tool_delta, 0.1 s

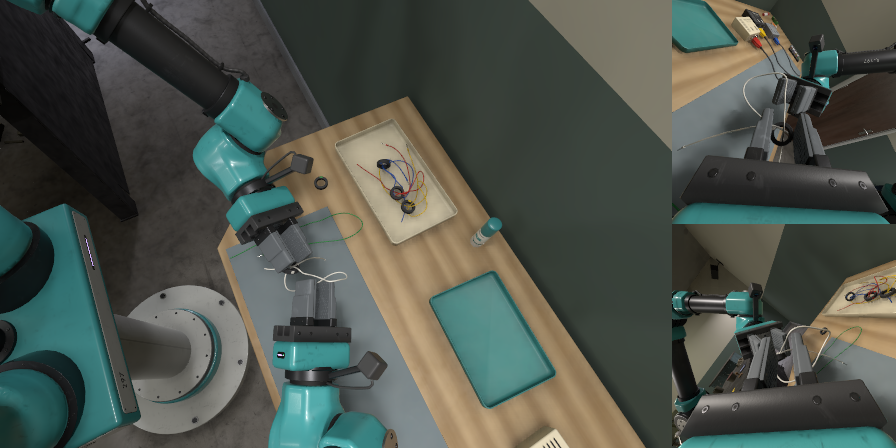R -35 516 107, 3 -9 100, 77 63 4, 21. L -70 519 157, 54 19 -82, -59 -62 -52, 28. Camera 686, -1 93 37, 100 1 0

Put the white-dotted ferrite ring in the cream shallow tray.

R490493489510498515500 L500500500500500500474
